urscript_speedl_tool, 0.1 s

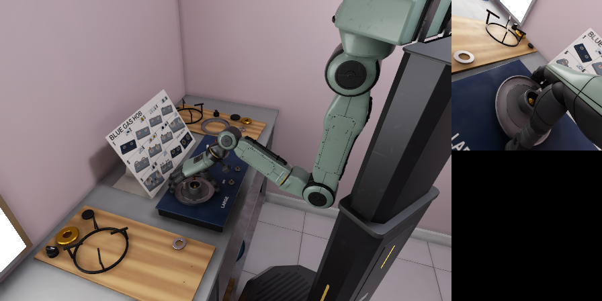R -107 797 796, -2 100 -1, -100 -2 -3, 115, tips 20 -29 139, 28 142 139, 5 143 140, -16 137 140. Base. Camera 865, 1 61 80, 100 -1 0

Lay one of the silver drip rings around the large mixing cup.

speedl(in_tool([0.004, -0.005, -0.026, 0.00, 0.00, 0.00]), a=5)
rq_move(0)
set_thumb([-0.017, -0.012, -0.012])
set_index([0.001, 0.013, 0.001])
set_middle([0.000, 0.000, 0.000])
set_ring([0.000, 0.011, -0.004])
set_base([0.000, 0.000, 0.00])
